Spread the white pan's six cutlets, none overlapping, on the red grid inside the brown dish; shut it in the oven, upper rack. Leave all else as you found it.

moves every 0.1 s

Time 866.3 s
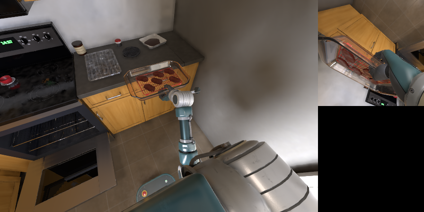C555 R506624371457498590499600502012t518554615i521581625m504581625r488581622l473581609e531639255 E475555

B501520500
B500526501
B501531501
B501537500
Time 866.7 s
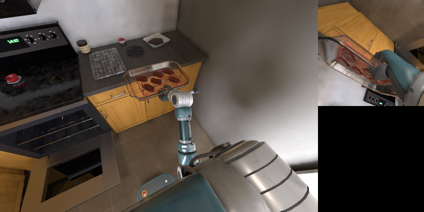C555 R505624371457498590499600502012t518554615i521581625m504581625r488581622l472581609e533639255 E475555

B502541500
B502545500
B502549500
B502554500
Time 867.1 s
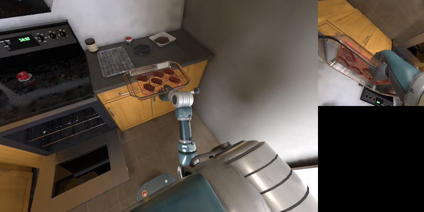C555 R506624371457498590499600502012t518554615i521582625m504581625r488581622l472580609e531639254 E475555

B502558500
B502562501
B502565500
B503568500
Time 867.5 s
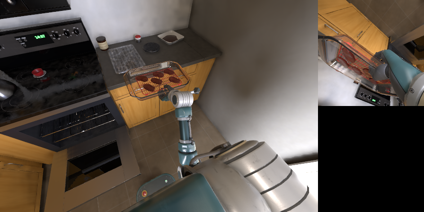C555 R506624371457498590499600502012t518554615i521582625m504581625r488581622l472581609e534639256 E475555

B503570500
B503573501
B503574501
B503576500
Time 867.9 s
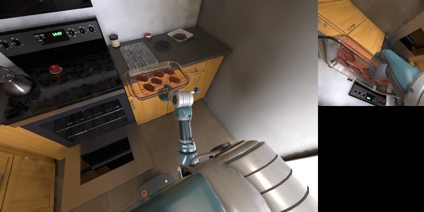C555 R506624371457498590499600502012t518554615i521582625m504581625r488581622l472581609e535639256 E475555

B503576500
B503577500
B503576501
B503576501
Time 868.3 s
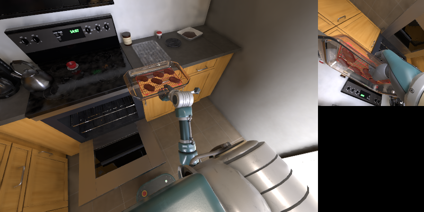C555 R506624371457498590499600502012t518554615i521582625m504582625r488581622l472581609e535639256 E475555

B503575500
B503574500
B503573500
B502570501
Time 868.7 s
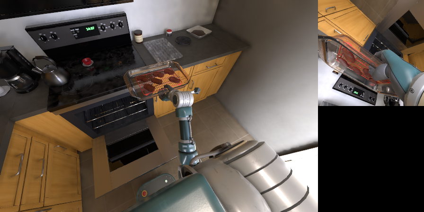C555 R506624371457498590499600502012t518554615i521582625m504581625r488581622l472581609e535639256 E475555

B502568500
B502564500
B503561500
B503557500
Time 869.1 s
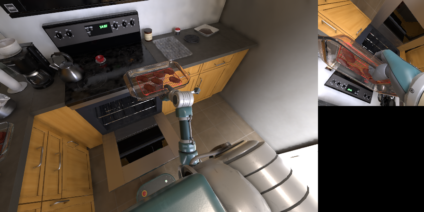C555 R506624371457498590499600502012t518554615i521582625m504581625r488581622l472581609e535639256 E475555

B502554500
B502550500
B501545501
B502540501
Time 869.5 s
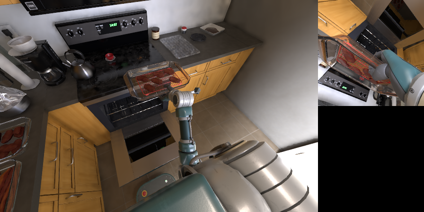C555 R506624371457498590499600502012t518554615i521582625m504582625r488581622l472581609e534639255 E475555

R500495499 B501535500
B501530500
B501524500
B501518500
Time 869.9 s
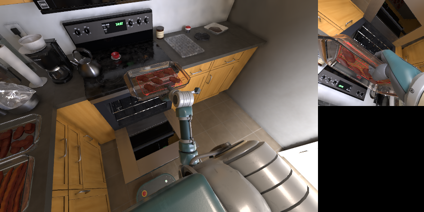C555 R506624371457498590499600502012t518554615i521582625m504582625r488581622l472581609e533639255 E475555

B501513500
B500507500
hold
hold
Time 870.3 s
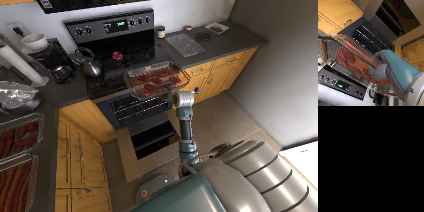C555 R506624371457498590499600502012t518554615i521582625m504582625r488582622l472581609e532639255 E475555

hold
hold
hold
hold
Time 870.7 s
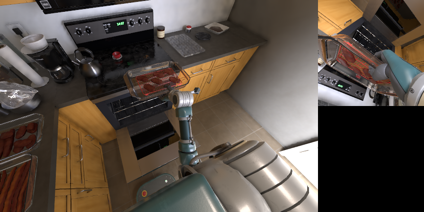C555 R506624371457498590499600502012t518554615i521582625m504582625r488581622l472581609e532639254 E475555

hold
hold
hold
R499497498
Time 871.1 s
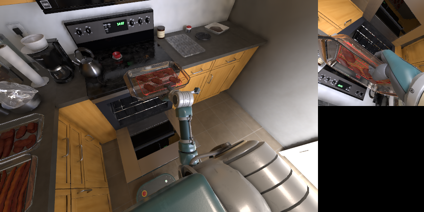C555 R506624371457498590499600502012t518554615i521582625m504582625r488581622l472581609e532639254 E475555

R499499498
R499502498e500506504
R499504498e500510503
R499508498e500514505
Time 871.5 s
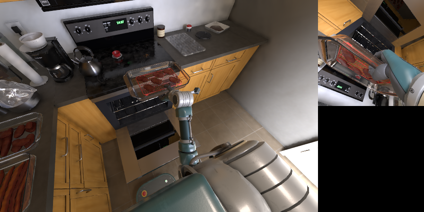C555 R506624371457498590499600502012t518554615i521582625m504582625r488582622l472581609e532638254 E475555

R499510498e500515504
R499514498e500519504
R499517499e500521503
R500520499e500523503
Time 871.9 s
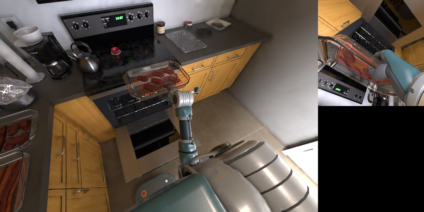C555 R506623371457498590499600502012t518554615i521582625m504582625r488581622l472581609e532639255 E475555

R500524498e500524501
R500526498e500524499
R499524497e500523500
R499521498e500523502
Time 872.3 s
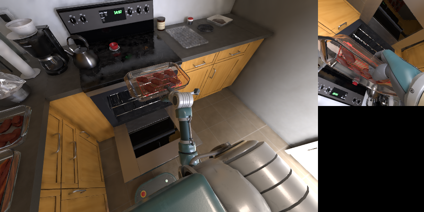C555 R506626371457498590499600501012t518554615i521582625m504582625r488582622l472581609e532639254 E475555

R499518498e500523504
R499520499e500523503
R499519499e500523503
R499519498e500523503
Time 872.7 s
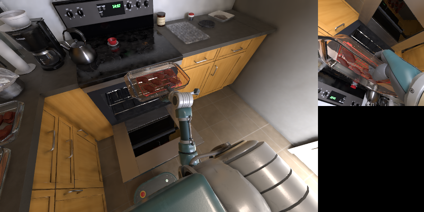C555 R506626371457498590499600502012t518554615i521582625m504582625r488582622l472581609e532637254 E475555

R499518498e500523503
R499519498e500523503
R499520499e500523503
R499520499e500523503
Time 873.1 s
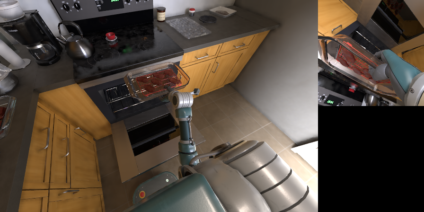C555 R506626371457498590499600502012t518554615i521582625m504582625r488582622l472581609e532637254 E475555

R499518498e500523503
R499518498e500523503
R500519498e500523503
R500520499e500523503
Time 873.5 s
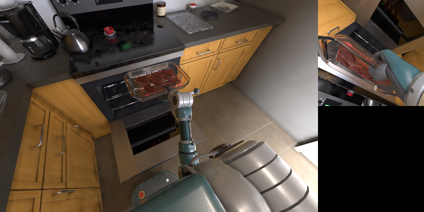C555 R506625371457498590499600502012t518554615i521582625m504582625r488582622l472581609e532637254 E475555

R500520499e500523502
R499520499e500523502
R499518498e500523503
R499518498e500523503
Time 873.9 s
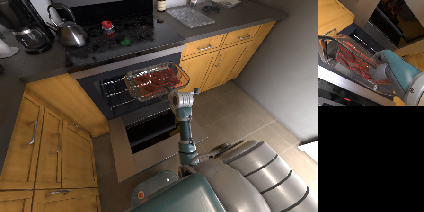C555 R506625371457498590499600501012t518554615i521582625m504582625r488582622l472581609e532637254 E475555

R499520499e500523502
R499521499e500523502
R499520499e500523503
R499518498e500523503
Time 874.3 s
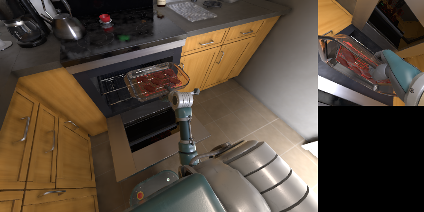C555 R506626371457498590499600502012t518554615i521582625m504582625r488582622l472581609e532637254 E475555

R499519498e500523502
R500520498e500523502
R500519499e499523503
R500518499e499523503
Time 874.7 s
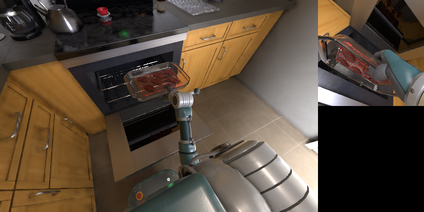C555 R506625371457498590499600502012t518554615i521582625m504582625r488582622l472581609e532637254 E475555

R499519499e500523503
R499520499e500523502
R499519499e500523503
R499517499e500523504
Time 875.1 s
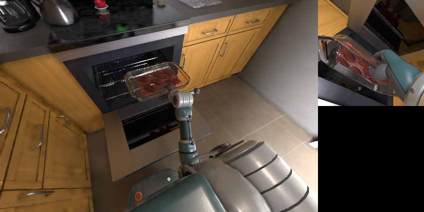C555 R506625371457498590499600502012t518554615i521582625m504582625r488582622l472581609e532637254 E475555

R499514499e500523505
R499511498e499519505
R500507498e500512501
R500503499e500506499
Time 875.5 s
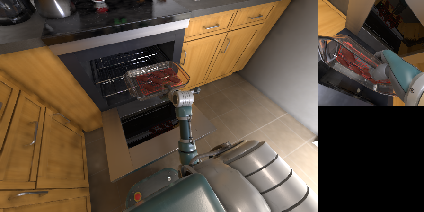C555 R506624371457498590499600502012t518554615i521582625m504582625r488582622l472581609e532638255 E475555

R500500499e501502499
R499498499
hold
hold
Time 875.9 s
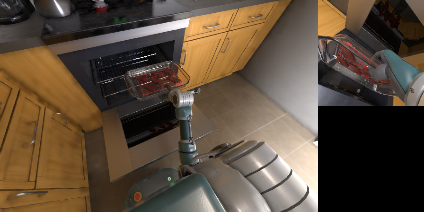C555 R506624371457498590499600502012t518554615i521582625m504582625r488582622l472581609e532639255 E475555

R495495505
R490496513503500502500
R482496524
R476497532502500502500e484493533
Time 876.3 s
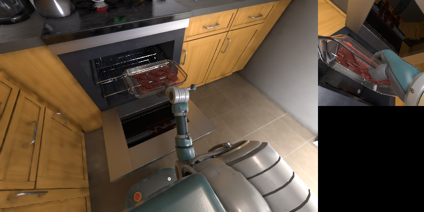C555 R502624376457498590499600501012t518554615i521582625m504582625r488582622l472581609e529638260 E475555

R472496538e483490538
R472496540e483488538
R475496540504501503500e483486536
R476496539503501502500e484485536
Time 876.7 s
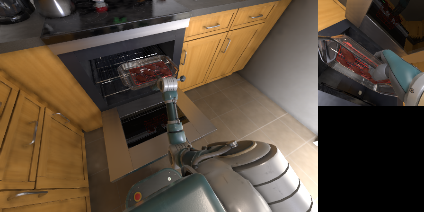C555 R491625394458500591500600500012t518554615i521582625m504582625r488582622l472581609e522634274 E475555

R478495539e486483536
R480494539e488481536
R481494540e489480535
R481494540e489478536
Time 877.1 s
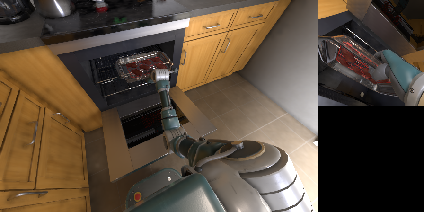C555 R482626411458501591500600499012t518554615i521582625m504582625r488582622l472581609e517626288 E475555

R481494540e490475536
R482494539e491473536
R483495535
R486498529
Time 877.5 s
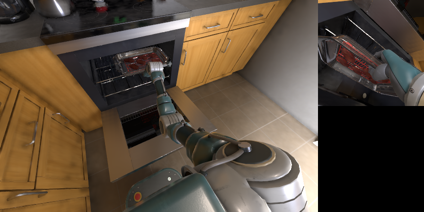C555 R475627426458501591500600499012t518554615i521582625m504582625r488582622l472581609e513616301 E475555

R492502517504500503500
R497507507
R500510500
R500510499
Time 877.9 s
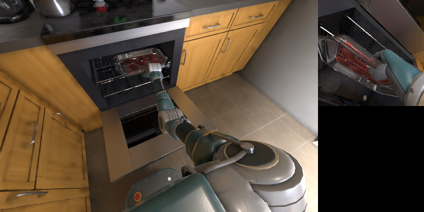C555 R474632429458500591500600500012t518554615i521582625m504582625r488582622l472581609e512612304 E475555

R500509499
R500509499501500500500t501507496i500481497m500489498r500496499
R500504499t500502499i500494500m500496500r500499500l500499500
Rt500499500i500501500m500501500r500501500l500501500
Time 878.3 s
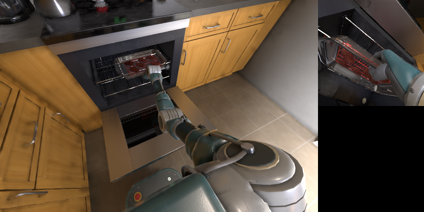C555 R474636430458501591501600500014t518553615i521582625m504582626r487582622l473582609e512612305 E475555

Ri500502500m500502500r500501500
Rt500498500i500502500m500501500r500501500l500501500
Rt500498501i500501500m500501500r500502500l500501500
Rt499489504i500505500m500505500r500505500l500502500
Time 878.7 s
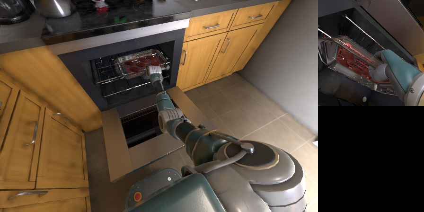C555 R474636430458500591500600501018t518552615i521585625m504585626r487585622l473584609e512612306 E475555

Rt498465508i500511500m500511499r500511500l500510499
Rt498453507i500512500m500514499r500513500l500512498
Rt498465504m500508500r500508500l500507498
Rt499483501i500502500m500502500r500502500l500501500
